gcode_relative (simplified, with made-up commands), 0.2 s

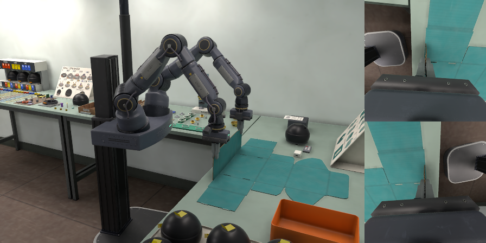R 490 -214 894, 0 0 -100, -99 14 0, 1. L 546 147 893, 0 0 -100, 99 -17 0, 2. Base. Camera 761 -1514 1475, -30 91 -30, 95 31 -1

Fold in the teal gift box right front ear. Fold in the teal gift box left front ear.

T1 G91 G1 X5.4 Y-0.4 Z-0.1 A0.2 B0.2 C4.7 S0.2
T2 G91 G1 X4.5 Y-1.2 Z0.3 A-0.2 B0.0 C-4.9 S0.0
